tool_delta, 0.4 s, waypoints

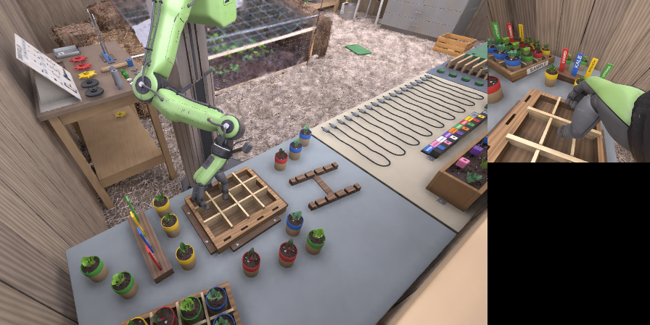R -97 594 453, 13 95 -28, -85 -3 -52, 48, tips 15 14 125, 23 77 125, 6 77 125, -10 41 61. Base. Camera 1485, -1 69 72, 100 2 0

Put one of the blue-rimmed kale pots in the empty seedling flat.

R500500500500500500520t500491499i500511499m500511500r500499504 B500500500
